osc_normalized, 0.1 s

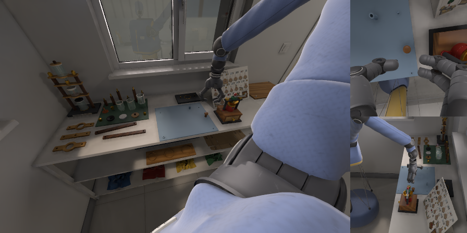R 488 -703 156, -1 0 -100, -66 -75 0, 40, tips 0 -32 159, 15 30 160, -15 31 160. Base. Camera 117 -63 627, 57 -48 -66, -65 -76 0

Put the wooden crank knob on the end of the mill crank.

[0.006, 0.008, -0.086, 0.003, 0.006, 0.099, 0.48, 0.000, 0.000, 0.000, 0.000, 0.000, 0.000, 0.000, 0.000, 0.000, 0.000, 0.000, 0.000]
